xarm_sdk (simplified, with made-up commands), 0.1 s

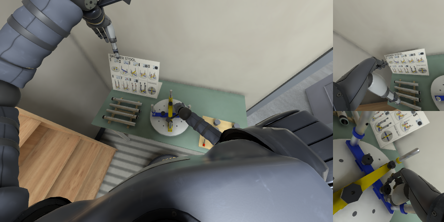R 440 -234 71, 0 -18 -98, 100 1 0, 13, tips 8 27 124, 21 65 126, 7 45 70, -10 42 62, -21 41 56. L 603 24 539, 0 0 -100, -100 0 0, 96, tips 15 12 123, 21 -106 124, 4 -106 125, -13 -107 122, -28 -104 102. Base. Head -20 62. Camera 111 -23 819, 44 -16 -88, -34 -94 0
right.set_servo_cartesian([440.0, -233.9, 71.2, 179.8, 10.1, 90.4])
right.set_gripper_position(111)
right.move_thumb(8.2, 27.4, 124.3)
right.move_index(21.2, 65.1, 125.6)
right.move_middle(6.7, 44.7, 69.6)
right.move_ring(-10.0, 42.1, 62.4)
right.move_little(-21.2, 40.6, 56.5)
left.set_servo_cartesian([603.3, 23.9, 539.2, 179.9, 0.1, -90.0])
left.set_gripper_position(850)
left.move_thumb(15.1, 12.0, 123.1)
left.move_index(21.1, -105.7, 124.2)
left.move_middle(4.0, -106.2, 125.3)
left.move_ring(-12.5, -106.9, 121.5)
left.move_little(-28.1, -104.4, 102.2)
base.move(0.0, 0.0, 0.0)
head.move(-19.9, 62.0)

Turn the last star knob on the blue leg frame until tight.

right.set_servo_cartesian([439.5, -232.2, 71.9, 179.8, 10.1, 90.3])
right.set_gripper_position(0)
right.move_thumb(19.9, 44.9, 118.5)
right.move_index(18.2, 46.8, 119.0)
right.move_middle(6.7, 44.7, 68.8)
right.move_ring(-10.0, 42.0, 62.5)
right.move_little(-20.8, 40.6, 56.5)
left.set_servo_cartesian([603.0, 24.3, 539.4, 180.0, 0.0, -90.0])
head.move(-19.8, 61.9)
